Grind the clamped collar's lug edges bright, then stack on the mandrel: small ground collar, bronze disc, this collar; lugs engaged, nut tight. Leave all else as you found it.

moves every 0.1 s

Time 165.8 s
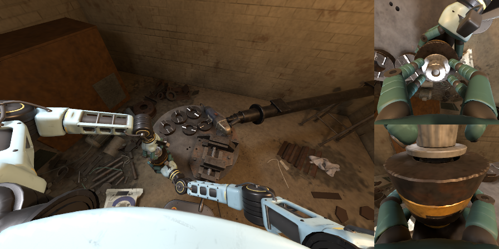C554 R464670316433526569572500570099t518442633i519557632m481548632r481452632e559611257 L464645315500600500480501402044t518530630i519470631m481470631r481531631e399558292 E509554

L500499498500432500500
L500499499501433499500
L500499499501433499500e498504497
L501499499500433500500
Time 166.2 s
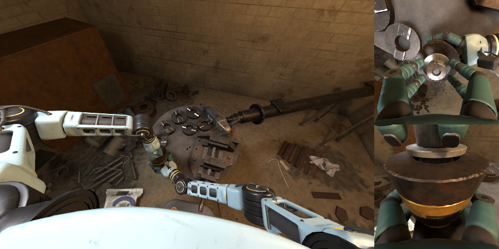C554 R464670316433526569572500570099t518442632i519557632m481548632r481452632e559611257 L464645315500600501557501418044t518530630i519470631m481470631r481531631e398560291 E509554

L501499499500432500500
Ri500453498m500452490 L501499499500432500500
L501500499501432500500
L501499499500433500500e500504499
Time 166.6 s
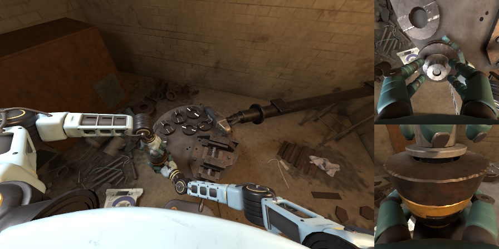C554 R464670315433526569572500570099t518442632i519557632m481548632r481451632e560611257 L464645316500600501599500485044t518530630i519470631m481470631r481531631e397562290 E509554

L501499499500433500500
L501499499500433499500
L501500498501432500500
L501500499501432500500
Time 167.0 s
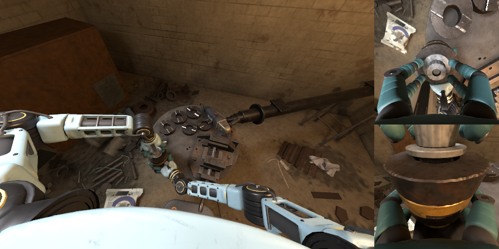C554 R464670315433526569572500570099t518442632i519557632m481548632r481451632e560611257 L464645316500600501579500561044t518530630i519470631m481470631r481531631e397564289 E509554

L501499499500432500500e499504498
L501499499500433499500
L501499499500433499500
L500500499500433500500
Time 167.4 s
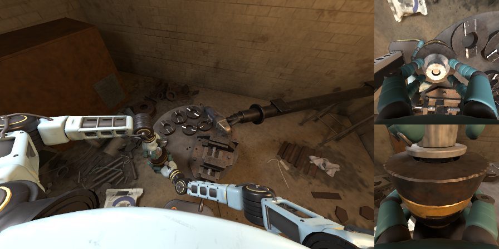C554 R464670315433526569572500570099t518442632i519557632m481548632r481451632e559611257 L464645316500600500510500599044t518530630i519470631m481470631r481531631e397565288 E509554

L500499499500432500500
L500499499500432500500e500504498
L501499499500432500500
L501499499500433500500
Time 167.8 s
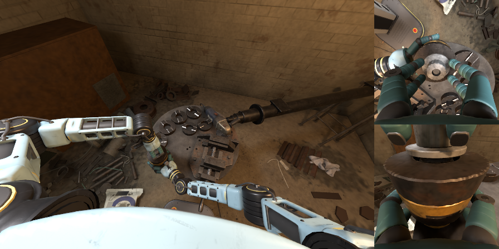C554 R464670316433526569572500570099t518442632i519557632m481548632r481451632e559611257 L464645316500600500435500576044t518530631i519470631m481470631r481531631e397567287 E509554

L501499499500433499500
L501499499500433499500
L501500499500444499500e499502498
L501500499500466500500
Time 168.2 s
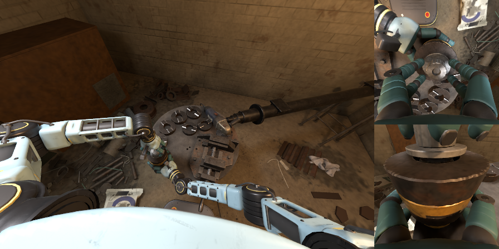C554 R464670316433526569572500570099t518442632i519557632m481548632r481451632e559611257 L464645316500600500400500508044t518530630i519470631m481470631r481531631e396569286 E509554

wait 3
L501499498500500500500
hold
hold
Lt500496500i500505500m500505500r500496500
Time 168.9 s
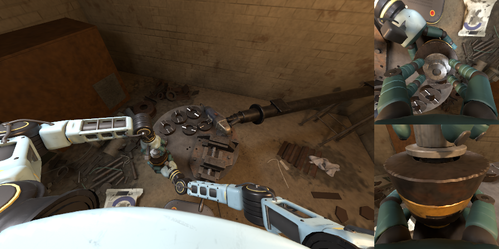C554 R464670316433526569572500570099t518442632i519557632m481548632r481451632e559611257 L464645316500600500400500496044t518530630i519470631m481470631r481531631e396569286 E509554

hold
Lt500496500i500505500m500505500r500496500
Lt500496500i500505500m500505500r500496500
Lt500496500i500505500m500505500r500496500
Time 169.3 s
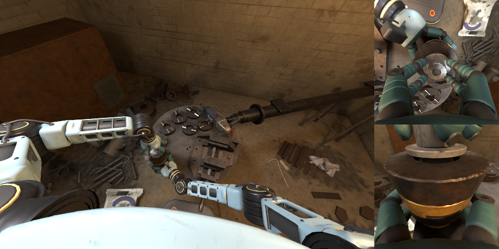C554 R464670316433526569572500570099t518442632i519557632m481548632r481451632e559611257 L464645316500600500400500496033t518525631i519475631m481475631r481526631e396569286 E509554

Lt500496500i500505500m500505500r500496500
Lt500496500i500505500m500505500r500496500
Lt500496500i500505500m500505500r500496500
Lt500496500i500505500m500505500r500496500
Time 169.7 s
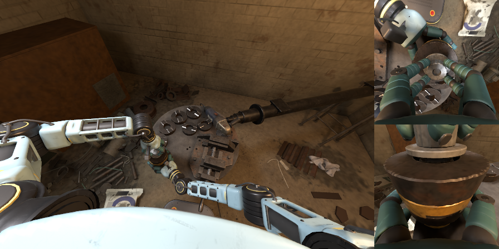C554 R464670316433526569572500570099t518442632i519557632m481548632r481451632e559611257 L464645316500600500400500496023t518520631i519481631m481481631r481522631e396569286 E509554

Lt500501500i500499500m500505500r500496500
Li500499500m500499500r500496501
Lm500499500r500496501
Lt500494499i500510497m500510497r500493498
Lt500484494i500525489m500526488r500478489
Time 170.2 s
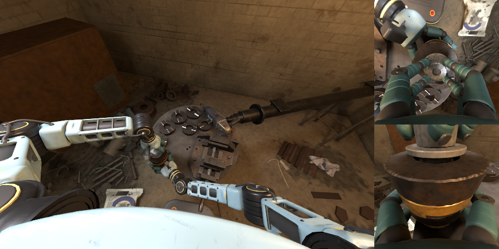C554 R464670316433526569572500570099t518442632i519557632m481548632r481451632e559611257 L464645316500600500400500496022t518520631i519481631m481482631r481518631e396569286 E509554

Lt500476489i500537479m500537478r500466479
L500499499t500481492i500530485m500530484r500472485
Rt501526503i499454498 L500499499500512500500t500484493i500526486m500527486r500475487
L500498499500534500500t500483493i500528485m500528485r500474486
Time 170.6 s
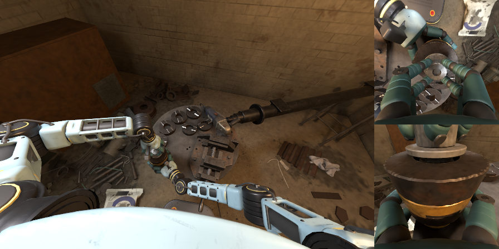C554 R464670315433526569572500570099t518442632i519557632m481548632r481451632e559611257 L464645316501600500400501498016t519517629i519484630m481485630r481516630e396569286 E509554

L500499499500553501500t500481491i500532482m500531482r500470483
L500499499501564501500t499478490i500535479m500534479r500467480
L499499499501567501500t499478489i500536477m500536477r500466478
L499498499501568501500e501493504
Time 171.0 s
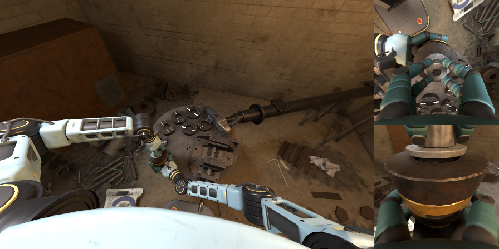C554 R464670316433526569572500570099t519442632i519557632m481548632r481452632e559611257 L464645316500600500421500561015t519516629i519484630m481486630r481515630e396568287 E509554

L499498499500568501500
L499498499500569501500
L498499500500569501500
L498498500501569501500
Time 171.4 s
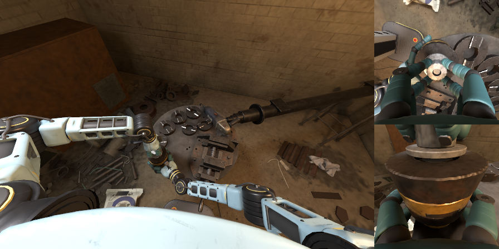C554 R464670315433526569572500570099t519442632i519557632m481548632r481452632e559611257 L464645315500600500491500600015t519516629i519484630m481486630r481515630e396566288 E509554

L498498500501568501500e502492505
L498498500501568500500
L498498500501568500500
L498498501501568500500
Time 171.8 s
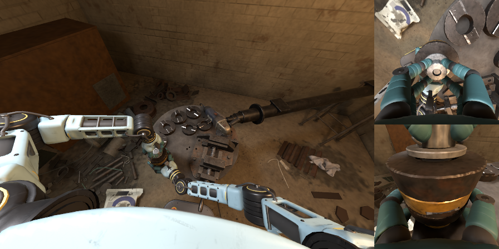C554 R464670316433526569572500570099t519442632i519557632m481548632r481452632e559611257 L464645315500600500565500576015t519516629i519485630m481486630r481515630e396564290 E509554

L498498501501568501500
L498498501501568501500
L498498501501568501500e500492503
L498498501501569500500
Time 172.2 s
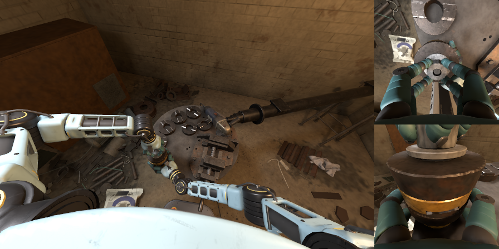C554 R464670316433526569572500570099t519442632i519557632m481549632r481452632e559611257 L464645315500600500600500505015t519516629i519485630m481486630r481516630e397563291 E509554

L498498501501569500500
Ri500455498m500453491 L499498501500568500500
L499498501500568501500
R499499500 L499498501500568500500e502491504
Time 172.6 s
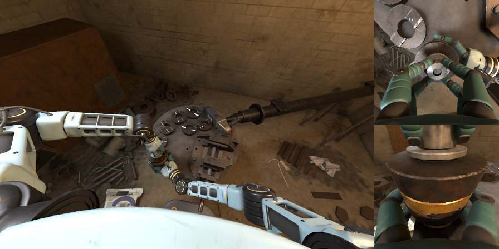C554 R464670315433526569572500570099t519442632i519557632m481549632r481452632e559611257 L464645316500600500572500431015t520516629i519485630m481486630r481516630e397561291 E509554

Rm500452491 L500498500501568500500
L500498500501568500500
L500498500501569500500
L500498500500568500500
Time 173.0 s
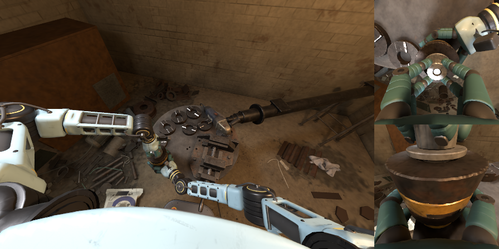C554 R464670315433526569572500570099t519442632i519556632m481548632r481452632e560611257 L464646316500600501499501400015t520516629i519485630m481486630r481515630e398558292 E509554

L500498500500568501500i501536477m501535477r501466479
L500498499500568501500i501536477m501535477r501466478e503493504
L500498499500556501500i501536477m501535477r501466479
L500498499500534500500i501536477m501535477r501466479
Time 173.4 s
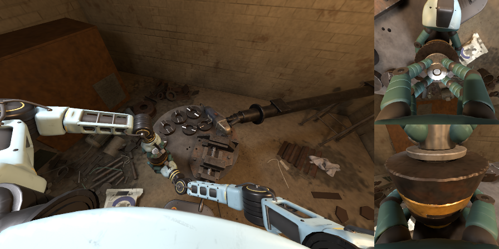C554 R463670315433526569572500570099t519442632i519556632m481548632r481452632e559611257 L464646316500600501429501430015t520516629i519485630m481486630r481515630e399556293 E509554

Li501536477m501535477r501466479
Li501536477m501535477r501466479
Ri500456498m500451490 Li501536477m501535477r501466479
Li502536477m502535477r502466479
Li502536477m502535477r502466479
Li502536477m502535477r502466479
Li502536477m502535477r502466479
Li502536477m502535477r502466479
Li502536477m502535477r502466479
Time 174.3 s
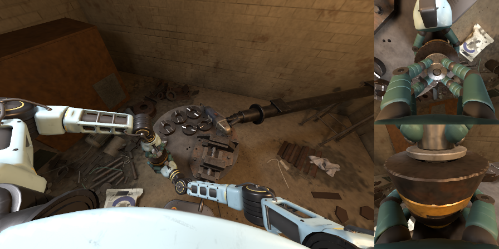C554 R464670315433526569572500570099t519441632i519556632m481549632r481452632e559611257 L464646316501600501421501439015t520516629i519485630m481486630r481515630e399556293 E509554

Rm500452491r500547491 Li502536477m502535477r502466479
Li502536477m502535477r502466479
Lt499483493i502529484m502528484r502473486
Lt499494498i501511496m501510496r501490496
Lt500501500i500499500m500499500r500501500
Lt500503500i500497500m500497500r500503500
Lt500505500i500496500m500496500r500505500
Lt499513501i500488500m500486500r500513500
